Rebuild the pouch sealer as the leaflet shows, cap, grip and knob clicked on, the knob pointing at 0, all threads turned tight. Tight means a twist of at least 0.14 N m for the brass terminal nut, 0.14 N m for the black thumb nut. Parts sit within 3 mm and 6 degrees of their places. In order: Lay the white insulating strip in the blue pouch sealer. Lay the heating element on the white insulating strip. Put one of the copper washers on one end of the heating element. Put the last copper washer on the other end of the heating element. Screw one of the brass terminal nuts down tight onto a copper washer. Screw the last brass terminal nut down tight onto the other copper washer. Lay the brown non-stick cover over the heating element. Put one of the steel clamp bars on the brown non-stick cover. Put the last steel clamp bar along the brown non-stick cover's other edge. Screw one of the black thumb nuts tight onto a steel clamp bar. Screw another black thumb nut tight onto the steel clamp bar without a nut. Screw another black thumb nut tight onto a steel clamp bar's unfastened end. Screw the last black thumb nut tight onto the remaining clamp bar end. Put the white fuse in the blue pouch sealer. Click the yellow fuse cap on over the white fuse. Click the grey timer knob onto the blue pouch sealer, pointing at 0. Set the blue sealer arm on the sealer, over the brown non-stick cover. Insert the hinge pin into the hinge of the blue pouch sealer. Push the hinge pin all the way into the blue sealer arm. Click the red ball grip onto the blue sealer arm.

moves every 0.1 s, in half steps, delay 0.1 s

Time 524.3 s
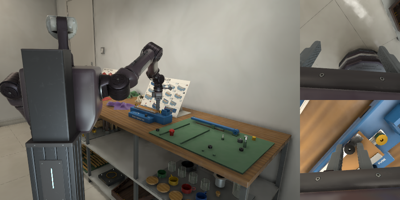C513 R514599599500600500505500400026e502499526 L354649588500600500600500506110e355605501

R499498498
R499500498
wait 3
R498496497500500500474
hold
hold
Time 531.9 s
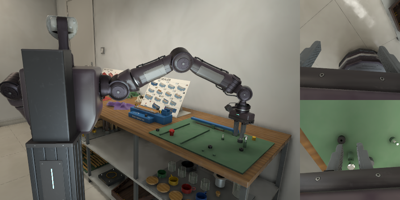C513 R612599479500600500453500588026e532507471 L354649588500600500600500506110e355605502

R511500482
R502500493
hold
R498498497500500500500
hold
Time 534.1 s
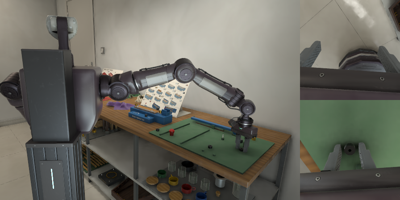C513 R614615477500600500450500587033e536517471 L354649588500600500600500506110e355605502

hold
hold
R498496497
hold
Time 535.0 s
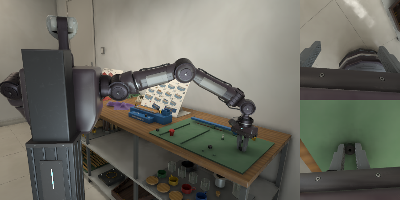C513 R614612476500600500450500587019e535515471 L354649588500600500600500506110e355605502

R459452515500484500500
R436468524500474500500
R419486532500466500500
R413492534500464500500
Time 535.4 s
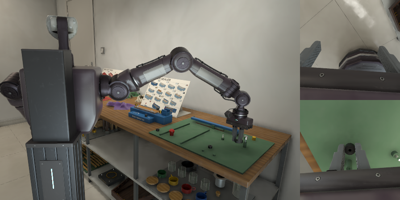C513 R603604481500600499437501578019e528500468 L353649588500600500600500506110e355605502

R412492535501464502500
R412494535501464502500
R412494535501464502500
R412492535501464502500
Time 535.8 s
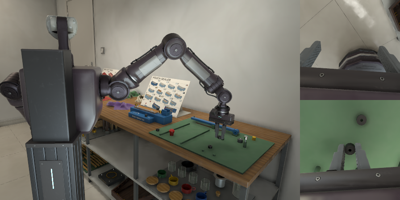C513 R584603488501600500418501558019e519488466 L354649588500600500600500506110e355605502

R412492535500462500500
R413494534500462500500
R414494535501464502500
R417494538501464502500e479482491
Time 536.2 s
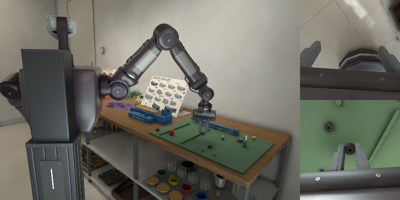C513 R565602496501600500405501532019e511480466 L353649588500600500600500506110e355605502

R421494541501464502500e492496471
R424494545500464500500e506512461
R429492549498464501500e516524461
R433492554498464501500e528534470
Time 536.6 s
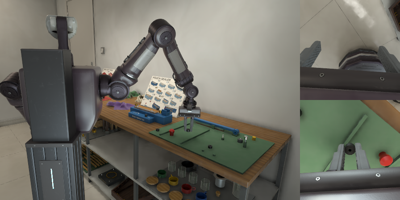C513 R548601506501600500400501505019e511482458 L354649588500600500600500506110e355604502

R435494557500464500500e537542480
R440494561500464500500e549550492
R446494564500464500500e548548512
R451494568500464500500e538532539
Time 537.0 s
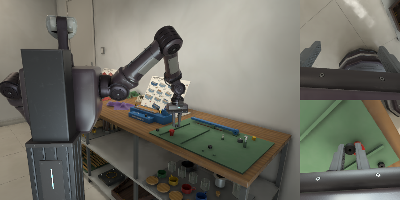C513 R533600521501600500403501474019e520491456 L354649588500600500600500506110e355604502

R453492571500464500500
R455492575500464500500
R459494579501462502500
R466494582501464502500
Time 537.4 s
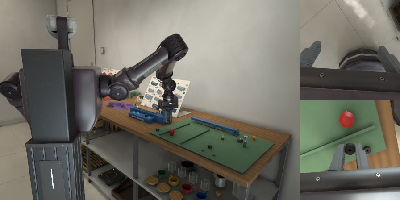C513 R524598535501600500413500451019e525495470 L353649588500600500600500506110e355604501

R468494582500464500500
R468492585500464500500
R466492586503464500500
R466492586503464500500
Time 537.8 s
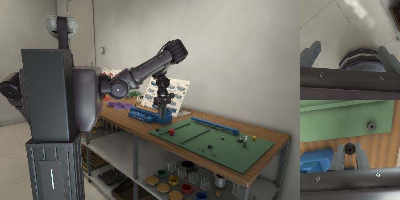C513 R517597554500600499430500429019e525498488 L354649588500600500600500506110e355605501

R468492585502462499500
R468492585500462500500
R468492585501464502500
R469492580503466500500e457502576
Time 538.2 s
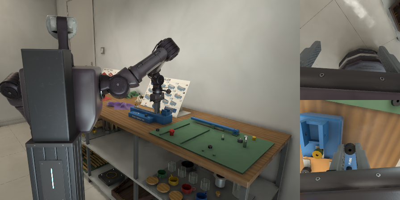C513 R510596573500600499452499412019e516494506 L354649588500600500600500506110e355605501

R473492572502470499500e467516566
R479494553500476500500e478522551
R486496535501484502500e488520534
R492496516e494512519
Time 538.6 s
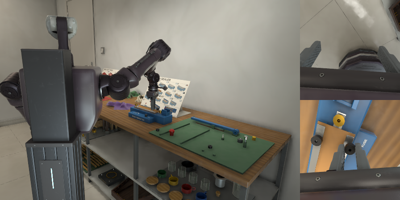C513 R505596587500600499472499404019e511498516 L353649588500600500600500506110e355605501

R497496502502498499500
hold
hold
R498504497
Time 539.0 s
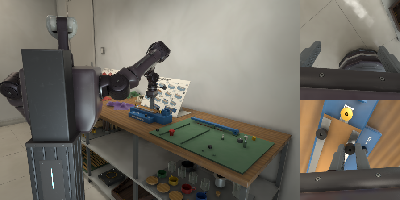C513 R504595589500600500474500404019e511498517 L354649588500600500600500506110e355605501

R499508496
R499510496
R499510498
R499510498
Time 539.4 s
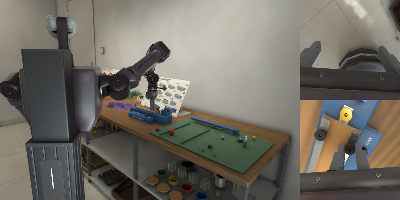C513 R504598589500600500474500404019e511499517 L354649588500600500600500506110e355605501

R499510498
R498506497
R499504498500500500500
hold
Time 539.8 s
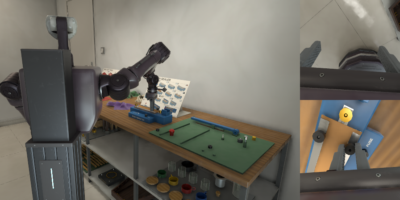C513 R504599589500600500473500404019e511499518 L353649588500600500600500506110e355605501

hold
R499504498500544500500
R498504497500588500500
R499504496500602500500
R498504497500604500500e516528505
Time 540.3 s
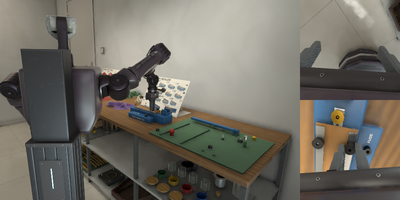C513 R504599589500600500430500429019e513502518 L354649588500600500600500506110e355605501

R498504497500604500500
R498504497500604500500
R498504497500606500500
R498502497500606500500e502510503
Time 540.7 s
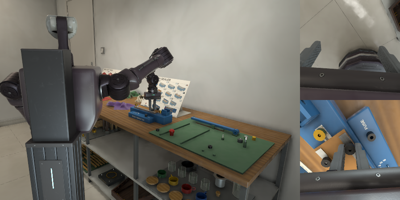C513 R504599589500600500401500490019e516506518 L354649588500600500600500506110e355604501

R498502497500604500500
R498502497502604499500e496502505
R498502497502604499500
R498502497500604500500e496502508
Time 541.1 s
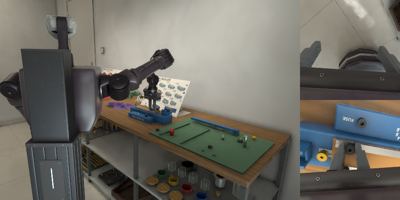C513 R504599589500600500423500563019e516507518 L354649588500600500600500506110e355605501

R498502497500606500500
R498502497500606500500e495500506
R498502497500604500500
R498502497500604500500e495500506
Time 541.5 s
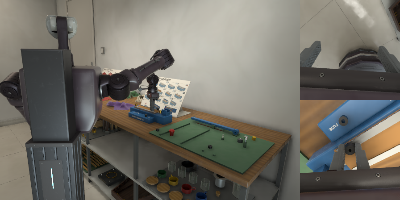C513 R504599589500600500490500600019e516507518 L354649588500600500600500506110e355605501

R499502498500604500500
R499502498500604500500e495500506
R499502498500604500500
R499502498502604499500e495500506
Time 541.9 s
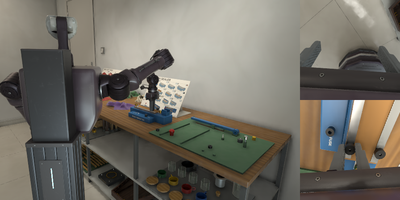C513 R504599589500600500563500577019e516507518 L353649588500600500600500506110e355605501

R499502498502606499500
R499502498500606500500e495500506
R499502498500604500500
R499502498500604500500e495498506
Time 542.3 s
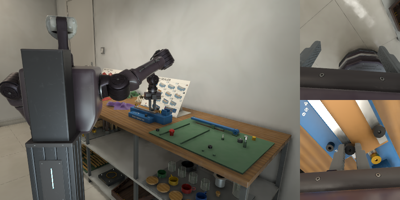C513 R504599589500600500600500509019e516507518 L354649588500600500600500506110e355605501

R499502498500604500500
R499502498500596500500
R499502498500562500500
hold
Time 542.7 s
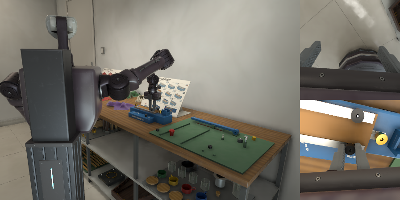C513 R504599589500600500581500442019e517508518 L354649588500600500600500506110e355604501

hold
hold
R499502498500500500510
R499502498500500500507
hold
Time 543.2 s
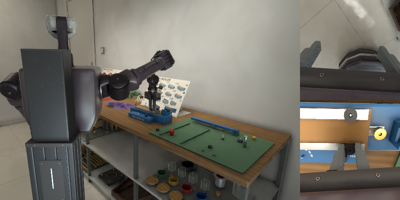C513 R504599589500600500579500438024e517509518 L354649588500600500600500506110e355604501

hold
R498496497500476500500
R498496497500436500500
R498496497502408499500
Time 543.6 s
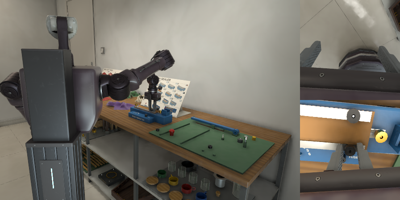C513 R504600589500600500590500457026e516507518 L353649588500600500600500506110e355605501

R498498497502398499500
R498498497500396500500
R499498498500396500500
R499498498500396500500
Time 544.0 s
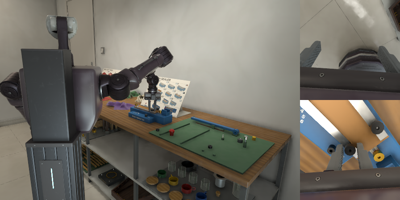C513 R504600589500600500590500543026e514503518 L354649588500600500600500506110e355605501

R498498497499398498500
R498496497500398500500
R499496498500396500500e489492505
R499498498500396500500e499506506
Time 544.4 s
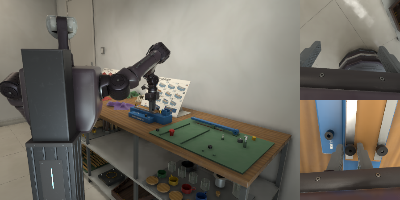C513 R504599589500600499543500590026e511499518 L353649588500600500600500506110e355604501

R499500498500398500500
R500498497500398500500e496502505
R498496497500396500500e500504503
R498498497500396500500e496502505
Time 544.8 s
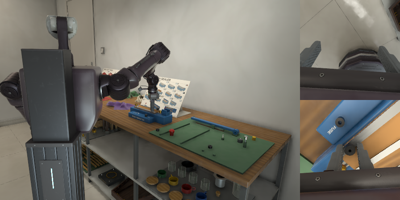C513 R504600589500600499466501594026e511500518 L353649588500600500600500506110e355605501

R499498498500398500500e496502505
R499498498500398500500e496500505
R499498498500396500500e496500505
R498498497500396500500e496500505
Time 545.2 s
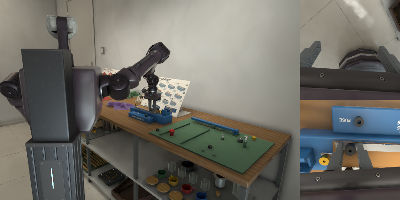C513 R504600589500600499410501543026e511499518 L354649588500600500600500506110e355604501

R498498497500398500500e496502505
R499496498500398500500e498504504
R499496498500396500500e498504504
R499498498500396500500e496502505
